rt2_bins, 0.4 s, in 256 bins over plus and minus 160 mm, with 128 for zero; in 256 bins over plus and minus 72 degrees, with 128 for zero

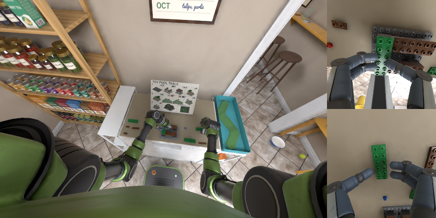R 517 -282 40, 0 0 -100, -100 -2 0, 33, tips 0 -25 130, 12 24 131, -12 25 131. L 461 53 68, 0 0 -100, 5 -100 0, 14, tips 0 16 129, 12 -16 131, -12 -16 131. Base. Camera 102 8 947, 54 7 -84, 13 -99 0

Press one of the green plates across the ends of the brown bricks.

0 128 128 128 128 128 128 189 128 128 128 128 128 128 128 128 128 128 128 118 128 128 128 255 128 128 128 128 128 128 128 128 128 128 128 128
